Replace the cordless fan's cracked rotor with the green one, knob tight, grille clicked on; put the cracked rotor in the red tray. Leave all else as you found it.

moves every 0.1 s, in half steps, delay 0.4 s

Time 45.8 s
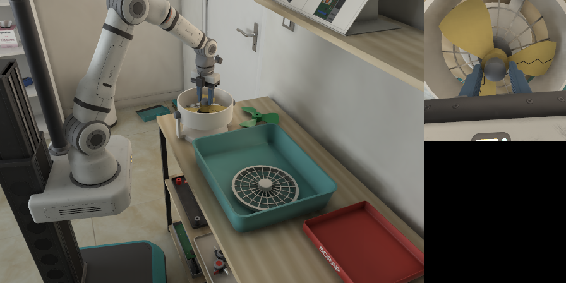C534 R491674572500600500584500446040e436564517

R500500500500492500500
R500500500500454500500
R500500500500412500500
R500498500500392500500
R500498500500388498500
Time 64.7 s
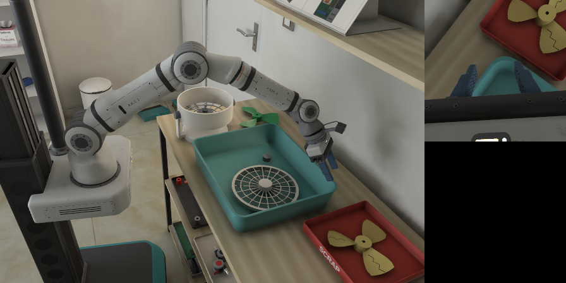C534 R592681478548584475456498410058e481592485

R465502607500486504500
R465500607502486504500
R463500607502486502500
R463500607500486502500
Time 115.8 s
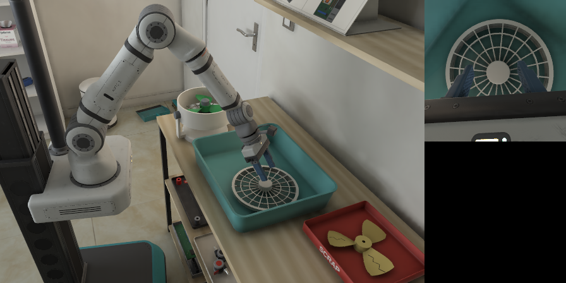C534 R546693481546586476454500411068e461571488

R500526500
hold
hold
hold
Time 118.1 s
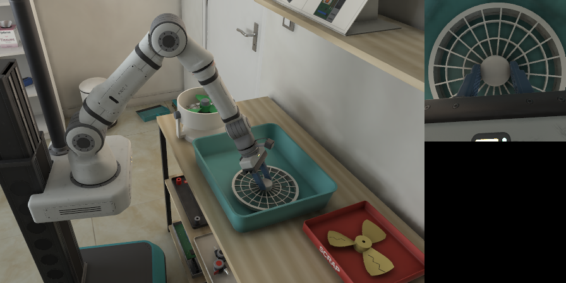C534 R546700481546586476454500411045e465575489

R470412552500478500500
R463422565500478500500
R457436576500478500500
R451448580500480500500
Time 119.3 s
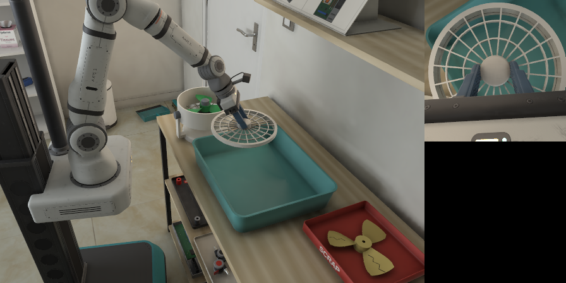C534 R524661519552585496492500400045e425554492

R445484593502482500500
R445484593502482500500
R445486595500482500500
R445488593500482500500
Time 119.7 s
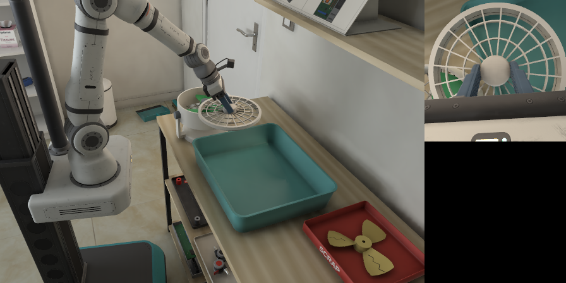C534 R512658539551586502505500400045e419553495

R448498587500482500500
R454510574500484502500
R473522548500488502500
R488524522502492500500
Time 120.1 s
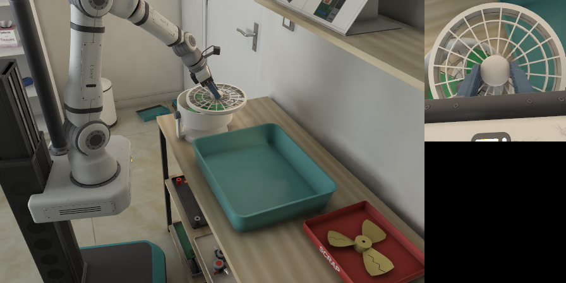C534 R500655559551586509518500402045e416553498

R497516504
hold
hold
R500500500
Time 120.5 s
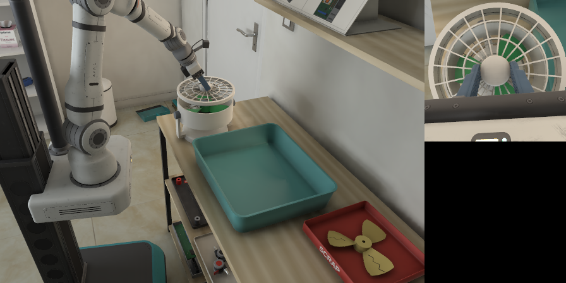C534 R492657572549586514528500404045e417554503

R500502500
R500508500
R500516500
R500520500
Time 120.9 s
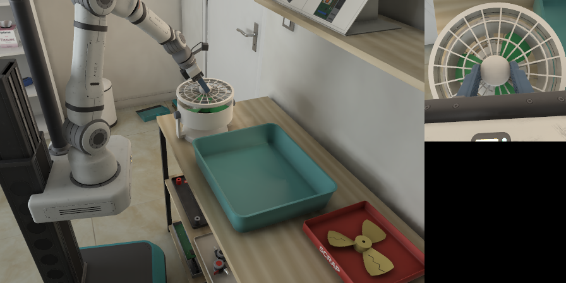C534 R492659572549586515529500404045e417555503

R500518500
R498516498
R498514500
R500514500
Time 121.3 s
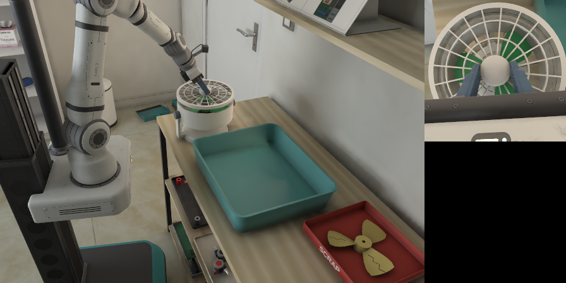C534 R492662572549586515529500404045e418555505

R500512500
hold
R500504500
hold
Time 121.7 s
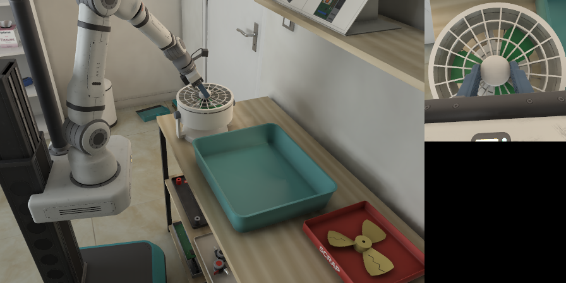C534 R492665572550586515529500404045e419556506

hold
R500508500
R500512500
R500516500
R500520500
R500522500
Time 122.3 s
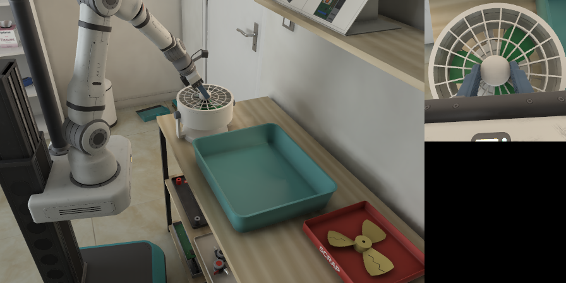C534 R492666572550585515529500404045e420556507

R500524500
hold
R500524500
hold
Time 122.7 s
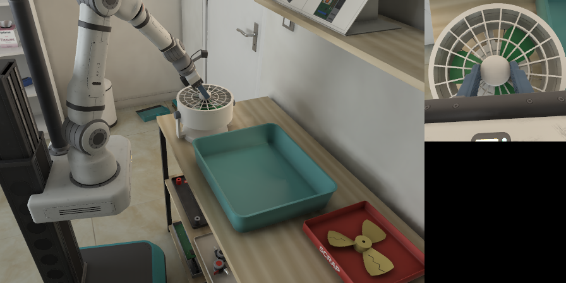C534 R492666572551585515529500404045e420556507

hold
R500518500
R500512500
R500504500
R500496500
R500494500
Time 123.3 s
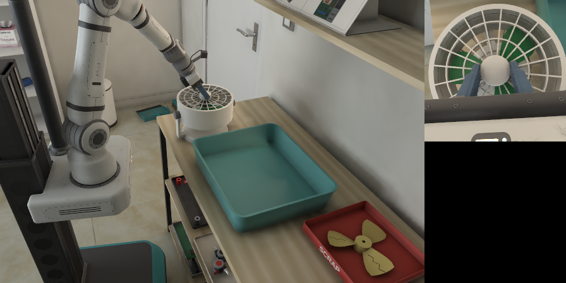C534 R492666572551585516529500404045e420556507

hold
hold
R500498500
hold
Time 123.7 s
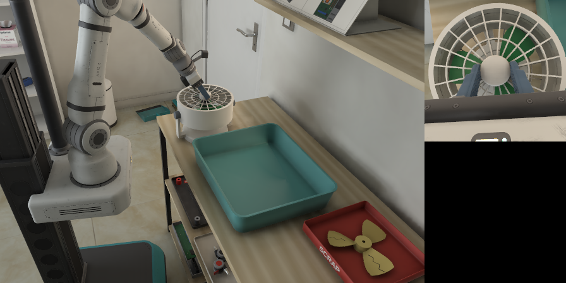C534 R492666572549586515529500404045e419556506

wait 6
R500500500500500500521
hold
hold
hold
hold
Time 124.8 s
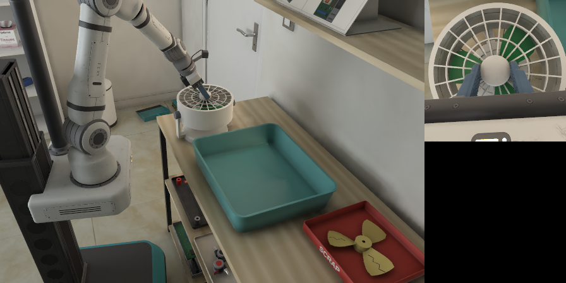C534 R492666572549586515529500404045e420556507

hold
R500496500500500500540
R500480500500500500540
R496460498500500500535
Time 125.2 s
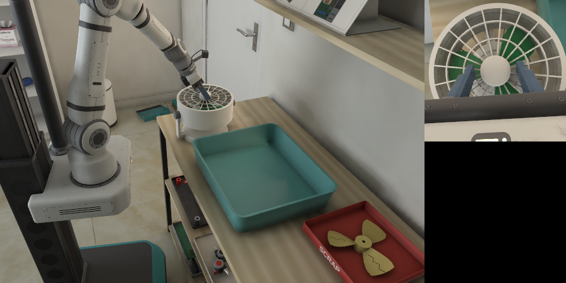C534 R492666572549586515529500404066e420556507

R481442494
R464434488
R444438483
R427446477
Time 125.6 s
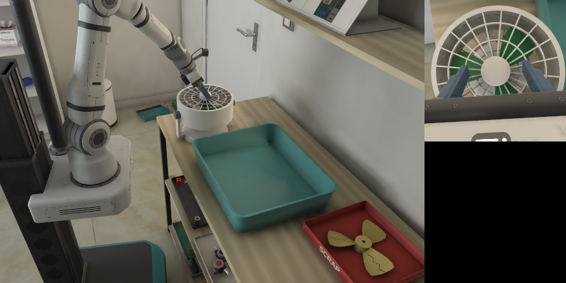C534 R492662572549586515529500404093e418555504

R419452476
R419456476
R425462477
R437468479
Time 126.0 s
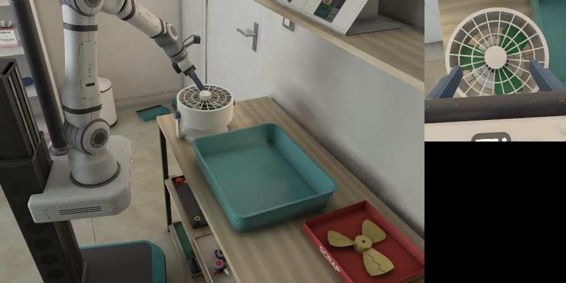C534 R480649568550586515529500404106e407552492

R456478485
R473488491
R488496497
hold
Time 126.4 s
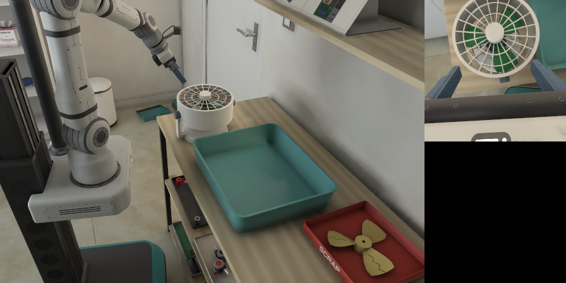C534 R463640563550585515529500404110e399551479

R500500500
hold
hold
hold
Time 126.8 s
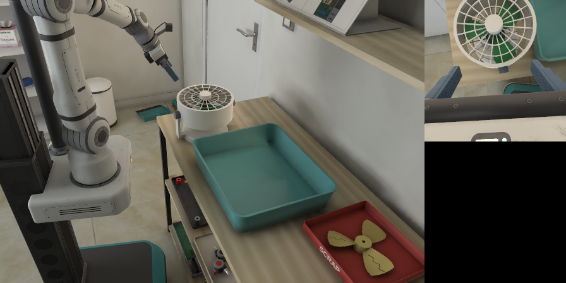C534 R461639563549586515529500404110e398551476

hold
hold
hold
hold
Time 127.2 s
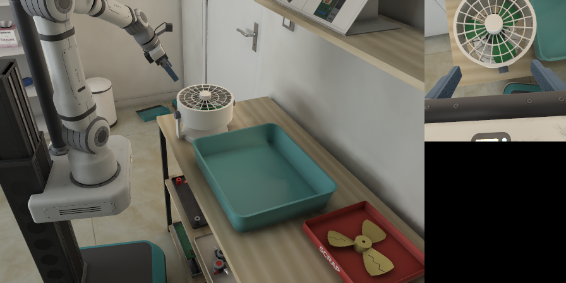C534 R461639562549586515529500404110e398551476

hold
hold
hold
hold
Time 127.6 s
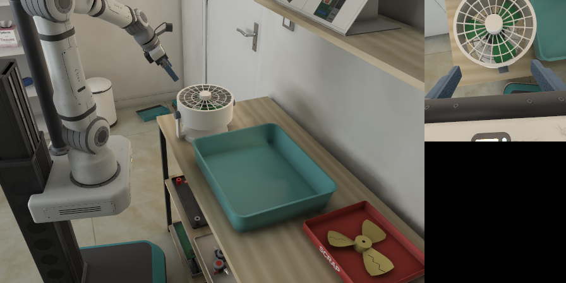C534 R461639562549586515529500404110e398551476

done
